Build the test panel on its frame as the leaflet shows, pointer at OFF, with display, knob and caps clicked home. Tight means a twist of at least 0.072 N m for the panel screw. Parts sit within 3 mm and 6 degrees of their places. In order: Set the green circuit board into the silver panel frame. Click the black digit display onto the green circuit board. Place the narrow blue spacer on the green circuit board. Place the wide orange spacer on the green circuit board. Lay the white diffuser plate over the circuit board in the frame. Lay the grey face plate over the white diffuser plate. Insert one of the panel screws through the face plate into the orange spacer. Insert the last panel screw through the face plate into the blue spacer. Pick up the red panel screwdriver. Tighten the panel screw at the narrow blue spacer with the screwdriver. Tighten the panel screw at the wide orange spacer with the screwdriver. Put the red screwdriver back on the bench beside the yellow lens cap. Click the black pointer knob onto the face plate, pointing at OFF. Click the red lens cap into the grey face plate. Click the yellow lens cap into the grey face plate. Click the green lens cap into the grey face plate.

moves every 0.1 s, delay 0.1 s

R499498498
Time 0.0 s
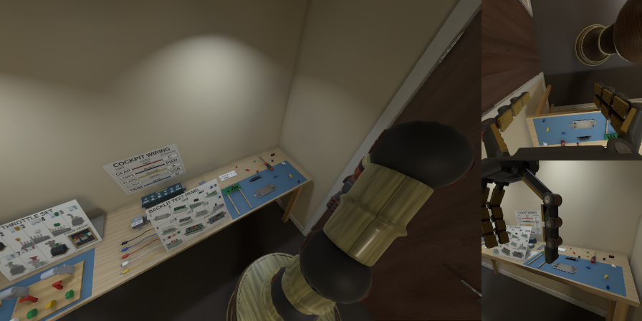C545 R626680352500600500409500458132e569545294

R493499499
R482500501
R465502504
R449504506
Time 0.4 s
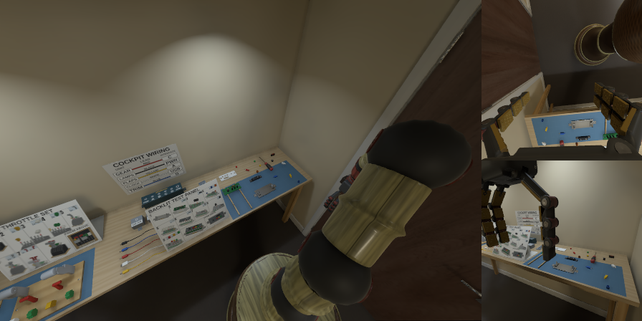C545 R621680352500600500409500458132e567544294

R437505507
R432506508
R431506508
R432507508
